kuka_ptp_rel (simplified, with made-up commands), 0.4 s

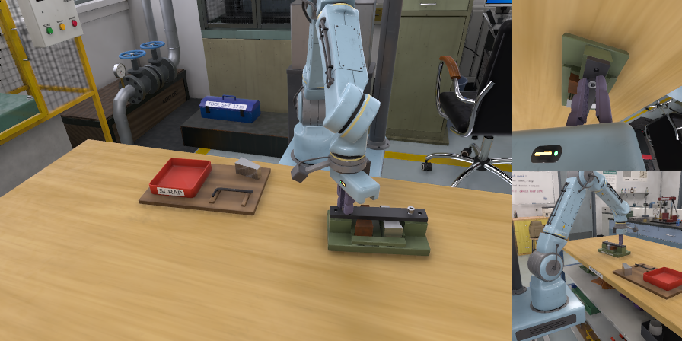R joints -17 26 2 99 -19 65 -129, 533 156 79, 0 0 -100, -76 -65 0, 12. Torso joints 364. Camera 1150 225 549, -78 -32 -53, -34 94 -7

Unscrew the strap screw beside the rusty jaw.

PTP_REL {A1 -6.70, A2 -0.22, A3 -8.43, A4 0.55, A5 4.82, A6 -0.21, A7 36.54}
GRIP(26.7)
